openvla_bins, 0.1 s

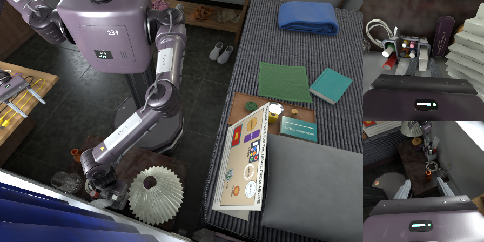R -593 -52 762, 57 73 38, -60 69 -41, 70. L -270 306 799, -3 62 78, 95 26 -17, 32. Base. Camera 973, -1 -51 -86

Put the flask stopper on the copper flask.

128 128 128 128 128 128 161 128 123 122 128 128 128 74 128 128 128
